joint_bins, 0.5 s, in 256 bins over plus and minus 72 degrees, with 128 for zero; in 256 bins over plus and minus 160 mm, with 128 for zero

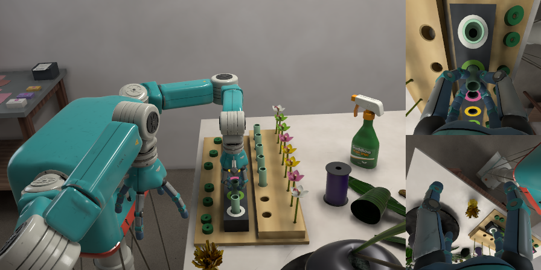R joints 95 81 -48 130 129 -105 -11, 270 -261 310, 0 0 -100, 0 100 0, 126, tips 0 -73 123, 72 0 123, 0 72 123, -72 0 123. L joints 76 48 -66 115 -91 93 -44, 384 143 101, -1 0 -100, -59 -81 1, 21, tips 0 17 123, 17 0 123, 0 -18 123, -17 0 123. Torso joints 607. Base. Camera 562 -931 869, -21 85 -47, 98 20 -7

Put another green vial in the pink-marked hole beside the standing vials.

128 128 128 128 128 128 128 255 128 128 128 128 128 128 128 128 128 128 128 128 131 129 131 128 133 131 127 80 128 136 128 136 128 128 128 121 128 120 128 128 128 128 128 128
